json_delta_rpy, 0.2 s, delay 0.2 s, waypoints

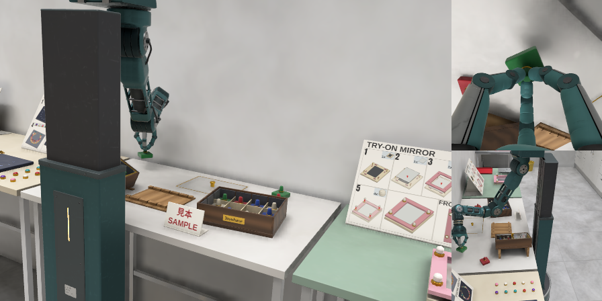R 493 255 104, 1 0 -100, 6 -100 0, 7, tips 0 -11 152, 10 6 152, -11 6 152. Base. Camera -971 -890 538, 87 44 -23, 46 -88 6

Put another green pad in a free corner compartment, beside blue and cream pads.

{"arm": {"position": {"x": -39.3, "y": -88.0, "z": 20.0}, "rotation": {"roll": -0.4, "pitch": 0.4, "yaw": -17.4}, "grip": 0.00, "thumb": {"thumb_x": 0.0, "thumb_y": 14.9, "thumb_z": -8.9}, "index": {"index_x": -19.9, "index_y": -12.0, "index_z": -13.9}, "middle": {"middle_x": 18.9, "middle_y": -10.9, "middle_z": -12.9}}}
